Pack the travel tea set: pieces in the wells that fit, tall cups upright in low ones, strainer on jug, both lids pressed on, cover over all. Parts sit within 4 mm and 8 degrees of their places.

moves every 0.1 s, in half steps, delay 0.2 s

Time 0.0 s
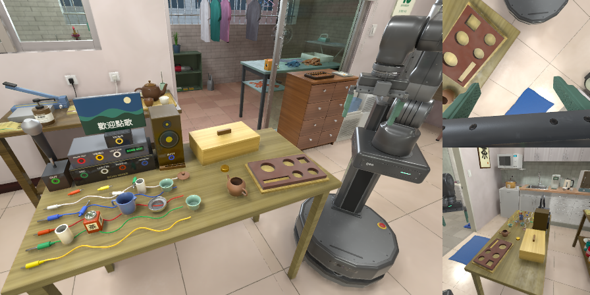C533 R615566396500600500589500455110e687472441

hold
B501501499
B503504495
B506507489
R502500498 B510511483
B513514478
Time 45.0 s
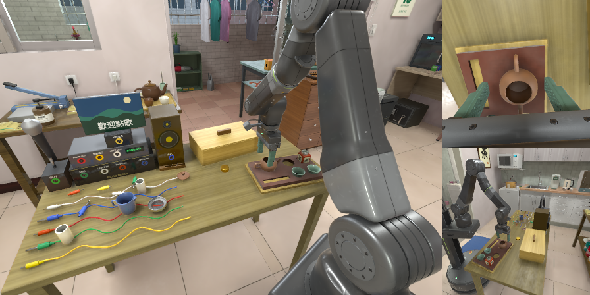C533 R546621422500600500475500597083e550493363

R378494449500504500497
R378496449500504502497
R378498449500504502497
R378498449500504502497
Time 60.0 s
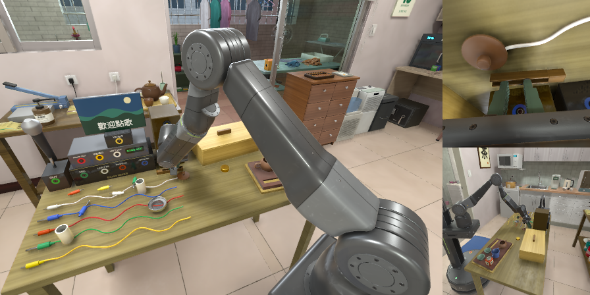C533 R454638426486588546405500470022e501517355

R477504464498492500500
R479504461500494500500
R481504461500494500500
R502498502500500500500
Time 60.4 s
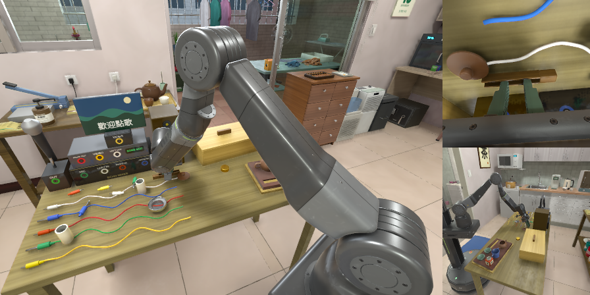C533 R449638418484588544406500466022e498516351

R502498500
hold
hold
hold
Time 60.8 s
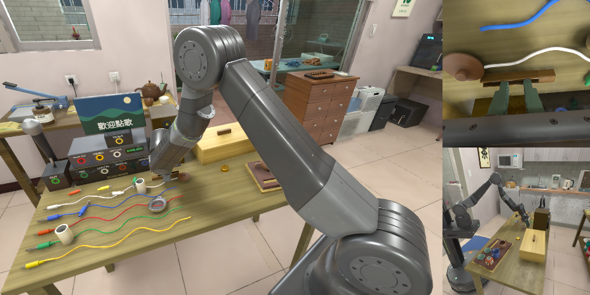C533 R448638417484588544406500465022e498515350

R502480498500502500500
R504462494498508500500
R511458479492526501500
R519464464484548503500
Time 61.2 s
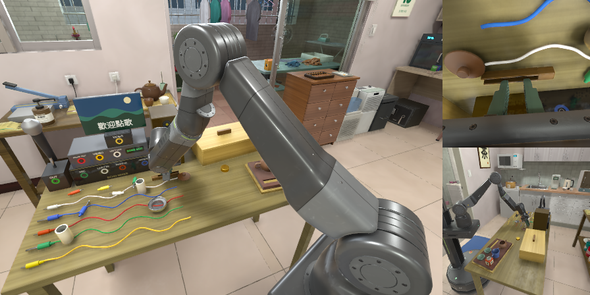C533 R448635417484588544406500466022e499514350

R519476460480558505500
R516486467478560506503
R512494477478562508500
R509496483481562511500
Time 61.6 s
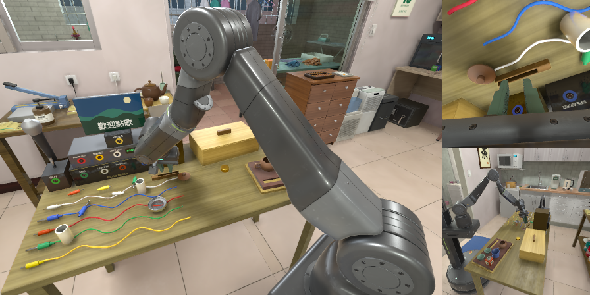C533 R452628410498594535400495508022e500509344

R503498492485562513500
R498498500485562515500
R495500510487562517500
R493500521489564519504
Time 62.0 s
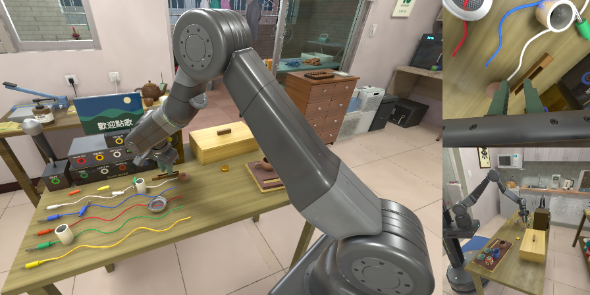C533 R453628407502597524413490548022e500509344

R488502529493564521500
R485506535495560520500
R488514529497542516500
R493520519499524510500
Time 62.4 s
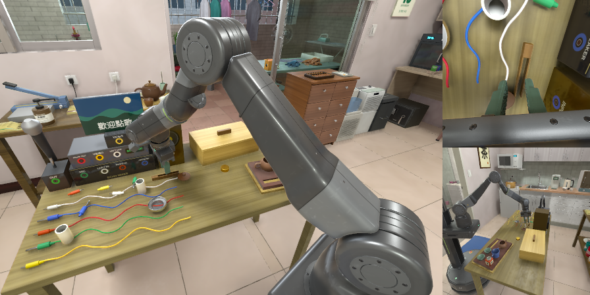C533 R450629413497599516448485584026e500512349

R499512508500512504500
R500504502
hold
hold
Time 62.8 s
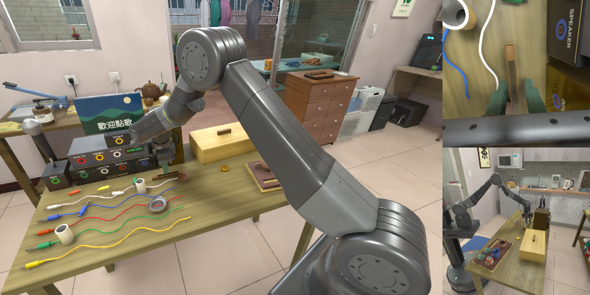C533 R448632416494599516464483592026e499516353

R502512498500502500500
R502526496
R500532496500502502500
R500528498
R502516498
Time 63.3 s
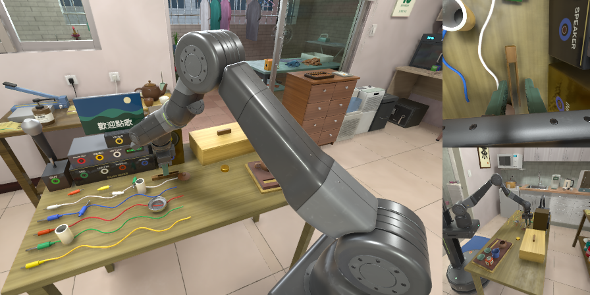C533 R448635416494599516465483592026e498518353

hold
hold
R502498500502500500483
hold
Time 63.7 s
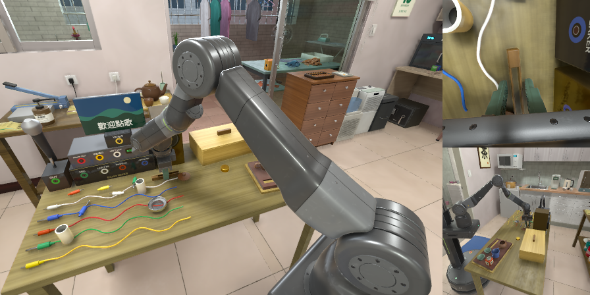C533 R448639416494599516466483592026e497520354

R502498500500500500500
hold
hold
hold
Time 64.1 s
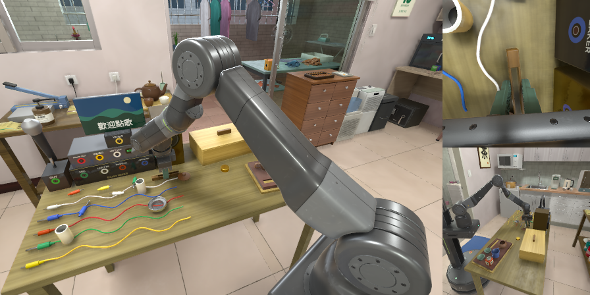C533 R448639416494598516466482592015e497520354

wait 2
R504480498
R512458497
R546442495498502500500
R586444492496502498500
R614458490494502498500
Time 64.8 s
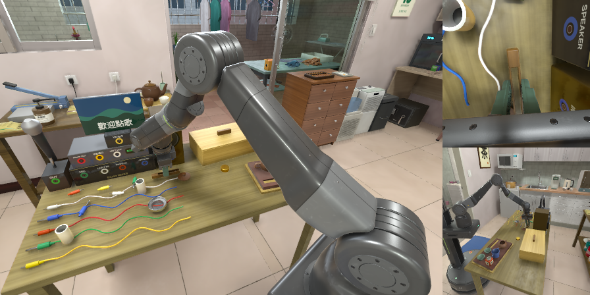C533 R449635415494598517466482592015e499516353

R625474487494504496500
R631486486494504496500
R633490486494502496500
R633490488494502496500
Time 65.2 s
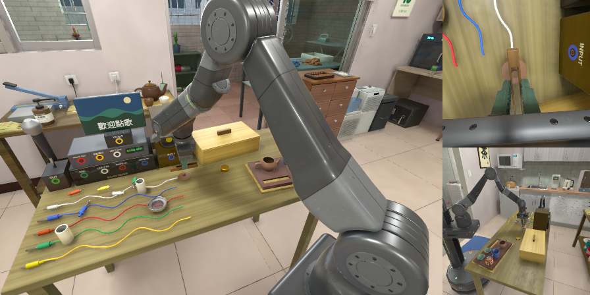C533 R472626414495599513468486594015e512503351

R631490486494504496500
R631490486496504498500
R631490486496504498500
R631490486494504496500
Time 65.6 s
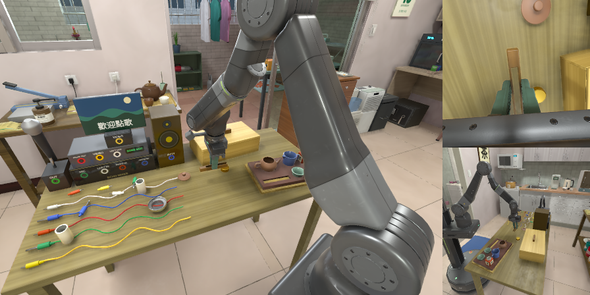C533 R501624411497600509470491595015e527494352

R631492486494504496500
R631492486494502496500
R629498485494502496500
R621514487494504496500
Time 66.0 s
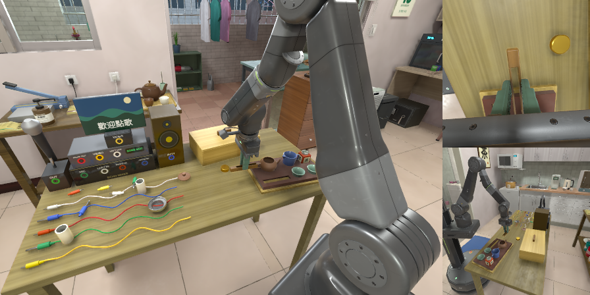C533 R530622408498600505472495596015e542488352

R604530490
R564540493498502498500
R526538496
R506524498
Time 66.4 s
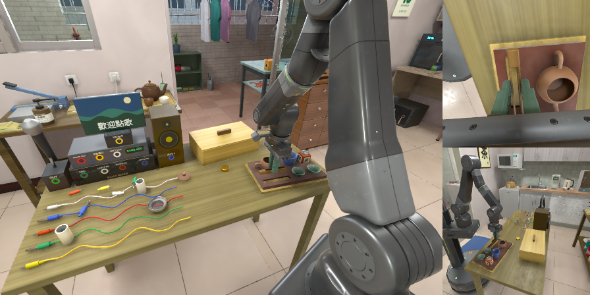C533 R556625406499600501474499597015e554488356

hold
hold
hold
hold
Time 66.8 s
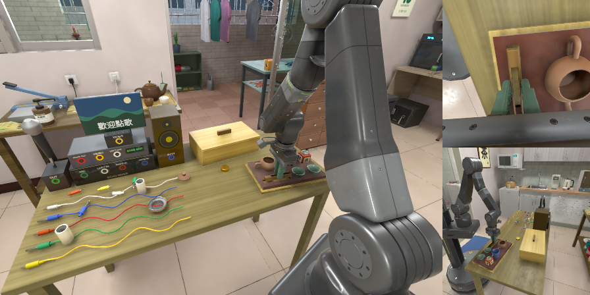C533 R559630406500600500474500597015e554491361

hold
R498498498
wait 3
R500506498
R498514496
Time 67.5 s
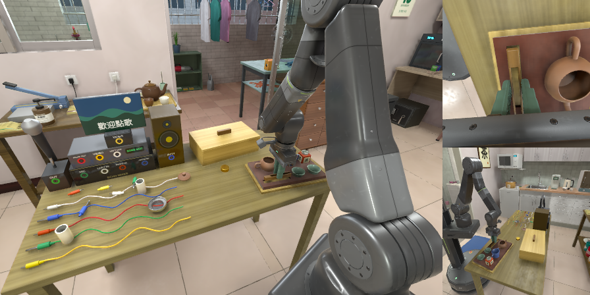C533 R559630406500600500474500597015e554491361

R498518496
R500516498
R500512498
R500514498
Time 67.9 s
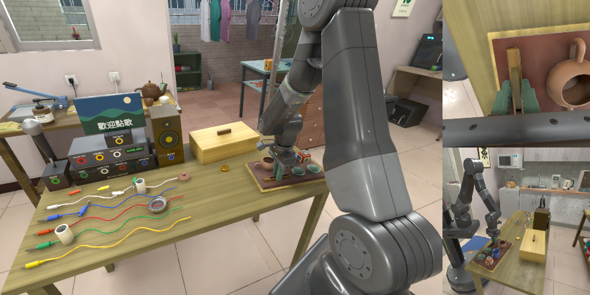C533 R559633406500600500474500597015e553492363

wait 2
R500508498500500500500
R500504498
hold
R498504498
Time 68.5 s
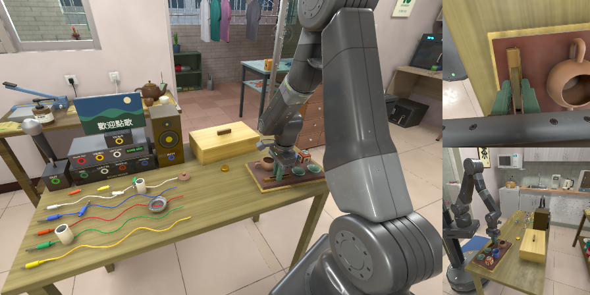C533 R559633406500600500474500597015e553492363

R498508498
R498512498
R498514498
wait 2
R498508498
R498504498
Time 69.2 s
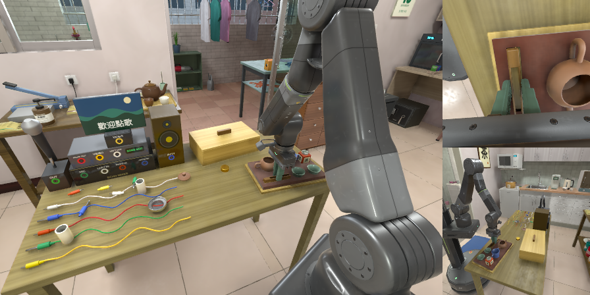C533 R559633406500600500474500597015e553492363

R502504498
R504504500
R504508500
R504512500
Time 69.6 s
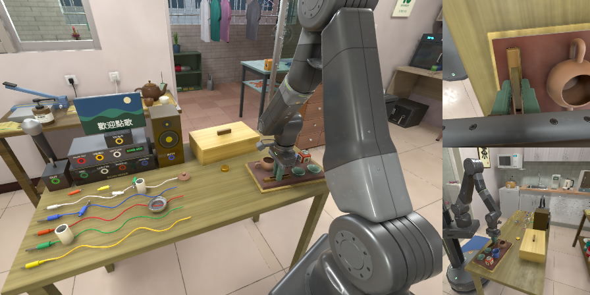C533 R559633406500600500474500597015e553492363

R502508498
hold
hold
R502502498498500500513
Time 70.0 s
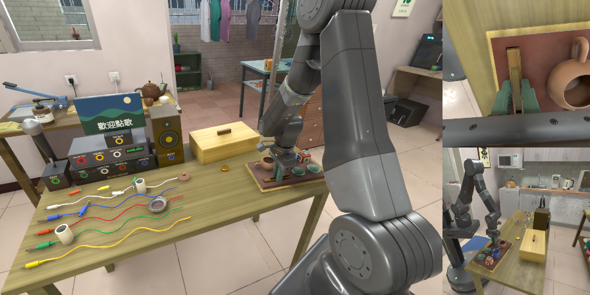C533 R559634406500600500474500597015e553493364

hold
R500502498500500500500
hold
hold
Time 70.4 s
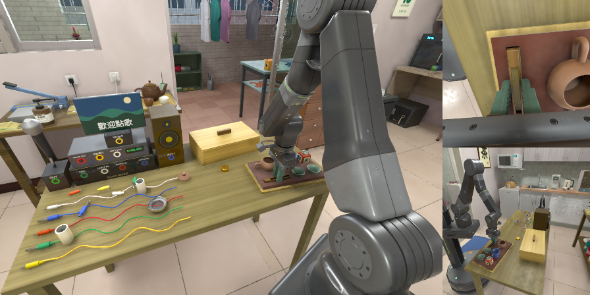C533 R559634406500600500474500597027e553493364

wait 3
R494480496500498500500
R481462491500494500500
R444458476500484500500
R407466463500472500504
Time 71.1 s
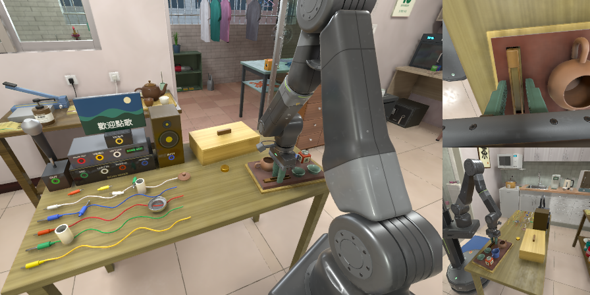C533 R558632406500600500473500596028e553491361

R385478456500466500500
R376486455500464500506
R374492453500462500500
R372492451500462502500
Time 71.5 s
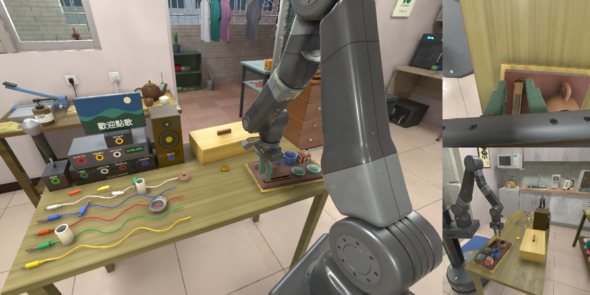C533 R541626399500600500456500590028e545487352

R372492451500462502500
R374492453500462502504
R374494455498462502500
R374494453498462500500
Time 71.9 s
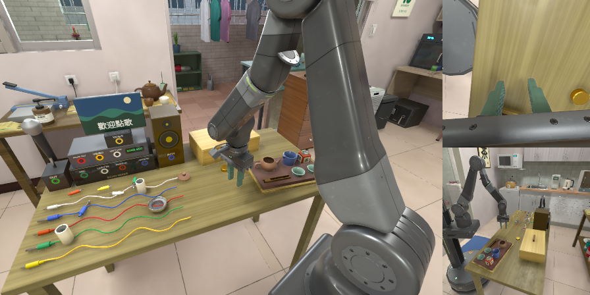C533 R513624388501600500433500574034e532487343

R374494453500462500500
R374494453500460502504
R374494453498462502500
R374492455498462502500
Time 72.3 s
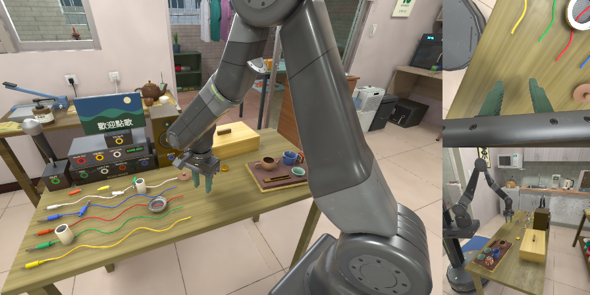C533 R485623378501600500414501552038e520490335

R374492455500462502500
R376492453500462502504
R376492453500462502500
R376492455500462500500
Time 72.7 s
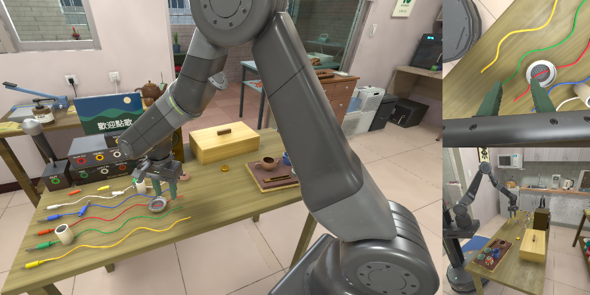C533 R457621368501600500403501525042e507495328

R376492455500464500500
R376492455498464502504
R376494455498462502500
R378494455500462502500
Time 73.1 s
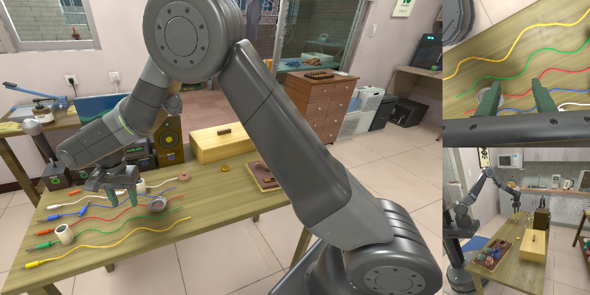C533 R430620358501600500400501496046e494505322

R383498456500464502500
R395502462500468502500
R428512473500478502500
R463518487500490502500
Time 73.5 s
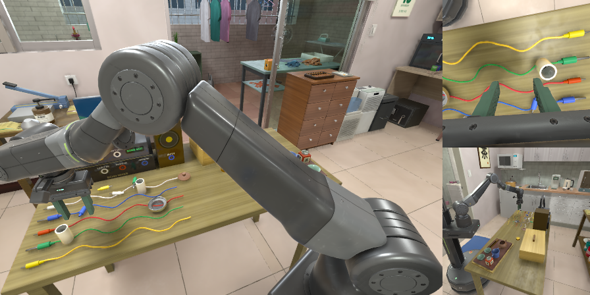C533 R402619347501600500405501468050e480521317

R488512497500496502500
hold
hold
R504498500
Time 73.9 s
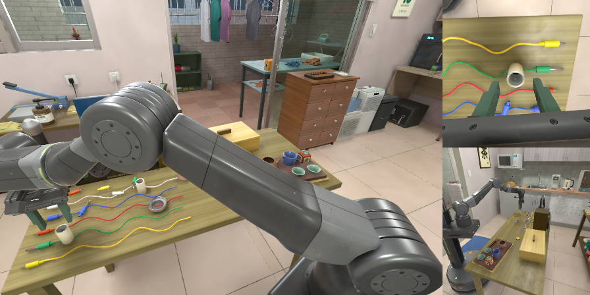C533 R391623344501600500410501457050e474532315

R504500500
R504508500
R504520502498502500500
R504536502
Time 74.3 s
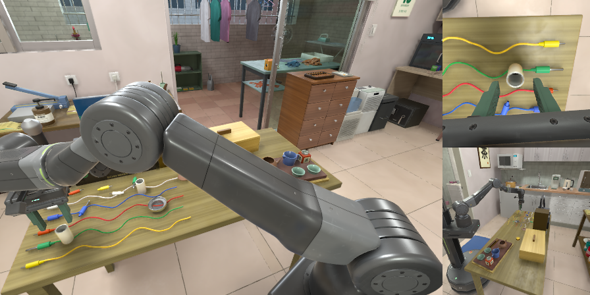C533 R392623343500600500410500457050e474531315

R502542500
R502536500
R502524500
R504512500
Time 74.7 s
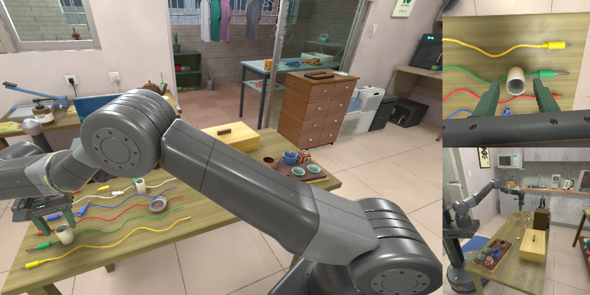C533 R392630344500600499409500458050e472535315

hold
hold
R502496500500500500477
hold
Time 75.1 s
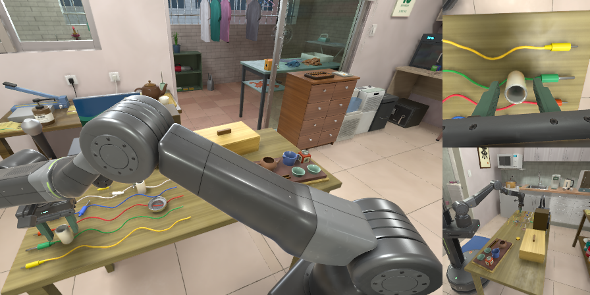C533 R392634344500600499409500458050e472537316

hold
hold
hold
hold
hold
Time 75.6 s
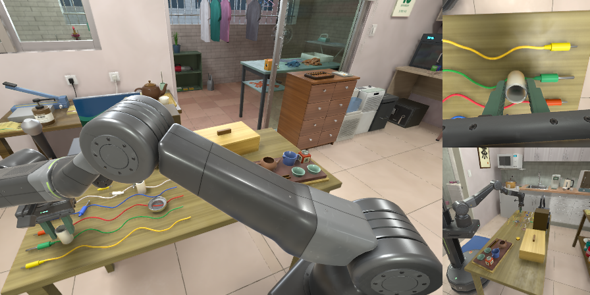C533 R392633344500600499409500458029e472537316

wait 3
R504498502
hold
R504498500
hold
hold
